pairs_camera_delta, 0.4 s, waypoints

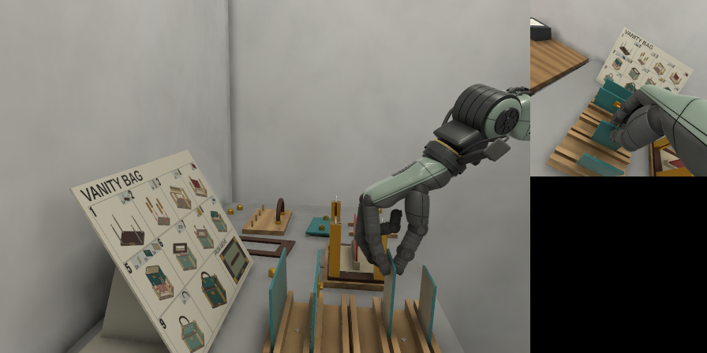R 188 129 613, -5 100 5, -98 -6 21, 0, tips 19 46 148, 31 63 150, 8 64 149, -13 48 73. Base. Camera 373, -1 -98 -18

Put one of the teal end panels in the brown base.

position x=+0 y=-40 z=+20 rotation rx=+0.7 ry=+12.0 rz=+1.9 thumb thumb_x=+2 thumb_y=+17 thumb_z=-6 index index_x=-2 index_y=-8 index_z=-3 middle middle_x=-1 middle_y=-7 middle_z=-4 ring ring_x=+0 ring_y=+2 ring_z=-4 | base forward=+0 left=+0 turn_left=+0.0
